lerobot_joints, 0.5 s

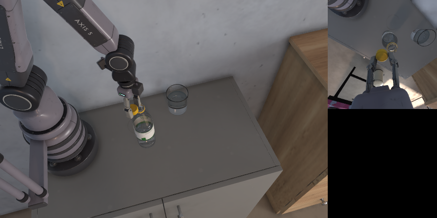R joints 15 13 140 -1 27 -155, 253 -71 248, -1 0 -100, 64 77 -1, 30. Camera 261 -516 853, 10 56 -82, 97 -25 -6
{"j1.pos": 15.5, "j2.pos": 12.9, "j3.pos": 140.2, "j4.pos": -0.8, "j5.pos": 27.4, "j6.pos": -155.0, "grip.pos": 33}

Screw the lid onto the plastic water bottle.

{"j1.pos": 10.3, "j2.pos": 14.5, "j3.pos": 139.1, "j4.pos": -0.2, "j5.pos": 27.0, "j6.pos": -159.9, "grip.pos": 0}
